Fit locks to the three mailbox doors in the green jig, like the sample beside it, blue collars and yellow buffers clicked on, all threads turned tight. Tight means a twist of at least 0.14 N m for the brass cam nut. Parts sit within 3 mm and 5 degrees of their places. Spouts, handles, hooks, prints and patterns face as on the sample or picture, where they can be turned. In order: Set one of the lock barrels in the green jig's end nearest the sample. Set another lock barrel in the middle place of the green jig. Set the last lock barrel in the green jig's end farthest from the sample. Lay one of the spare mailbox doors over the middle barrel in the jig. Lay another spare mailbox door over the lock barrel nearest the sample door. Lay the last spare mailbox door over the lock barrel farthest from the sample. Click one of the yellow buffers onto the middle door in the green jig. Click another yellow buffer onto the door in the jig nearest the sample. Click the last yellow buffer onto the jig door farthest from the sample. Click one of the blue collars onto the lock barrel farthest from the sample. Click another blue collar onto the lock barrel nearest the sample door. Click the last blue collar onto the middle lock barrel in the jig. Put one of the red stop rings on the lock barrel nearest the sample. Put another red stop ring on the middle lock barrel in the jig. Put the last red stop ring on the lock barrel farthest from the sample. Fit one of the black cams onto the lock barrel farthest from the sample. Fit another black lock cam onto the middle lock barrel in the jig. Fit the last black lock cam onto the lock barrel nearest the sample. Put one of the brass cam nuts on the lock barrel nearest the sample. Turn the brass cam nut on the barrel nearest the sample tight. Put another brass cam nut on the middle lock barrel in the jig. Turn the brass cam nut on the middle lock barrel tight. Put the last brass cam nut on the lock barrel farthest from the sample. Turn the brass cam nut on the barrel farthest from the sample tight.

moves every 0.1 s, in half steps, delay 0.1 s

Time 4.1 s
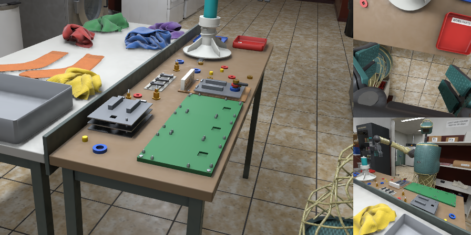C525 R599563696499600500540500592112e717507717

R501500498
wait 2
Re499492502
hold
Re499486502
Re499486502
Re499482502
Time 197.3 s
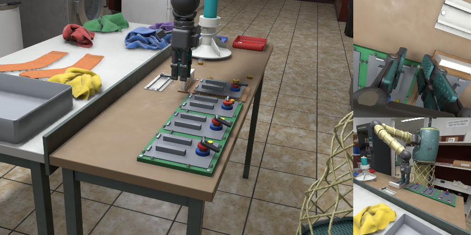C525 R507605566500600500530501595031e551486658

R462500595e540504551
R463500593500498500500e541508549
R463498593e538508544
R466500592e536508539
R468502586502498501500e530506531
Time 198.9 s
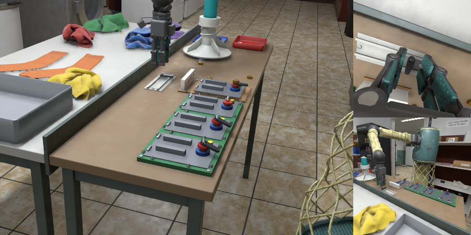C525 R489609612500600500527500596031e568490679

R499540502500504500500
R499546502500504500500
R502538501
R502522501
R502510501
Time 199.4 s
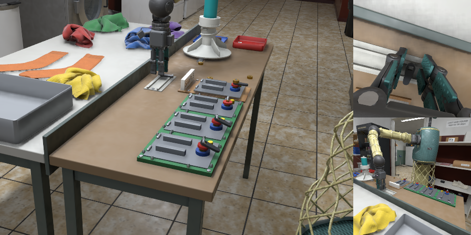C525 R489619613500600500530500595031e564493676

hold
R501498498
hold
R501498498500500500469
hold
hold
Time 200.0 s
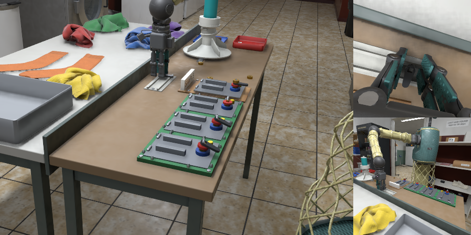C525 R489620613500600500530500595024e564493675

hold
R500496500
R500486500e510502509
R503472497
R509448490
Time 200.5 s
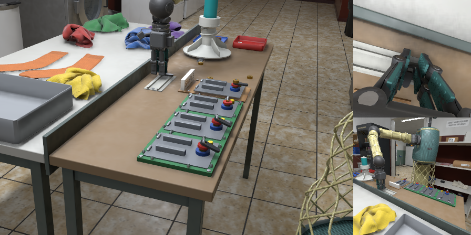C525 R489619613500600500530500595018e565493676

R516430478
R534436454
R550452430e505486504
R558474420
R561492417
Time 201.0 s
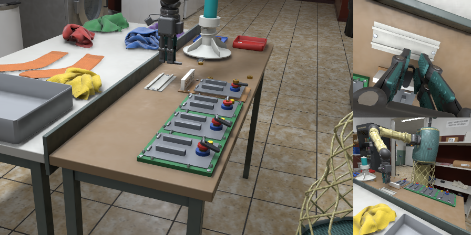C525 R497604601499600500530500595018e568488679

R563500416e478494478
R564500414e473496472
R564500414e469494467
R564498414e466496462
R564498414e464498457
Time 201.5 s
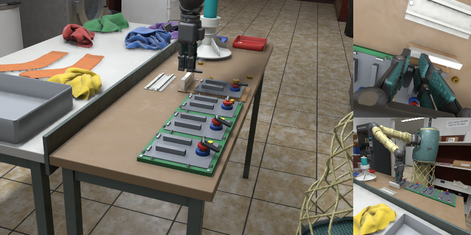C525 R515604578500600500530500595018e562486672

R563500416e461498451
R563498416e459494446
R562500415e457498439
R560502419e459500440
R556504426e462506441
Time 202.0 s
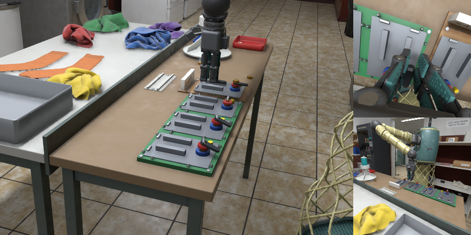C525 R532604554500600500530500595018e550485658

R545506439
R534512454
R520512471
R511512485
R506508496
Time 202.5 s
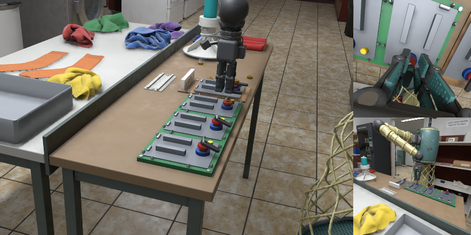C525 R541606541500600500530500595018e542486644

hold
R500500500
hold
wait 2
R499508502
R499518502500502500500
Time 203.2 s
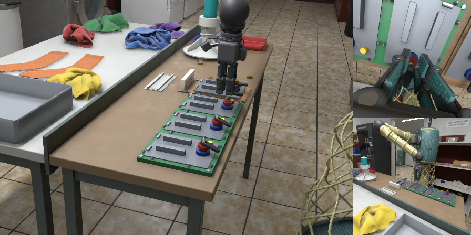C525 R541607541500600500530500595018e542487643

R500520500
R498516499
R500514500
R503512499
R503510499e499510502
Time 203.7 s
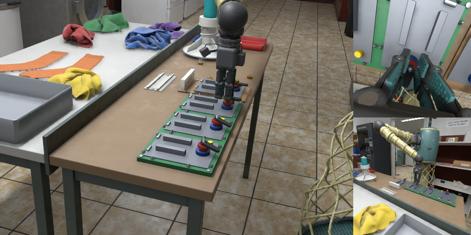C525 R541612542500600500531500595018e541489642

R500508500e500510500
R500504500e500506500
hold
R501500498
hold
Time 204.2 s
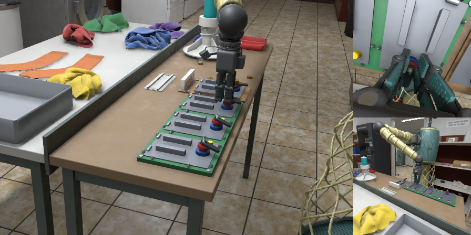C525 R541614542500600500531500595018e541491642

hold
hold
R500500500500500500518
hold
hold
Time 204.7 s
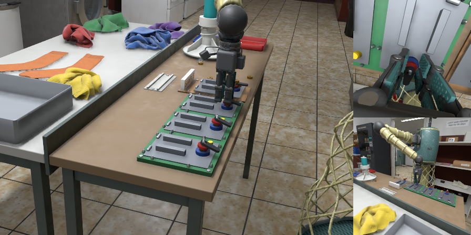C525 R541614542500600500531500595031e541491642

hold
R503492499
R503480499
R505470510500496500500
R513462532500486500500
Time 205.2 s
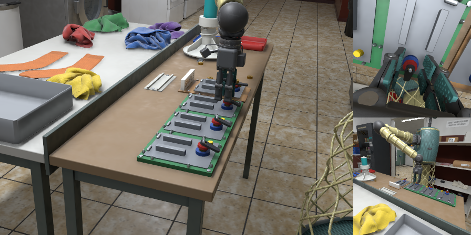C525 R542611542500600500531500595036e541490642

R525466559500472500500e540482566
R535480579500452500500e550488578
R540494591500440500500e559490584
R541498593500436500500e567496589
R541500593501436498500e574500589
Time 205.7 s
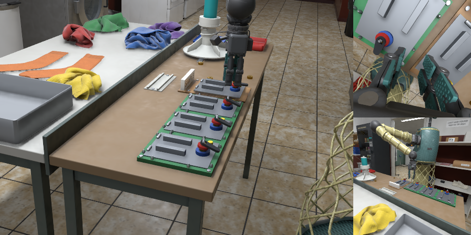C525 R550606561500600499491501600036e553485661

R543500594503438499500e581504592
R542498596502438501500
R542498598502438501500
R538500588502442501500
R533500574500450500500
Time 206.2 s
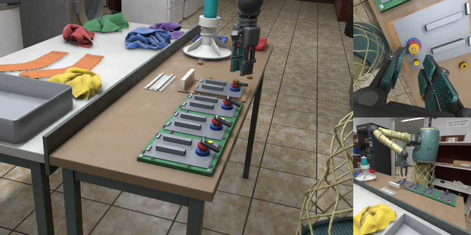C525 R561605587500600499437500578036e578488687

R527500566503454499500
R527500564503456499500
R528500562502458501500
R527500559500460500500e632574546
R527502564502458501500e626554533
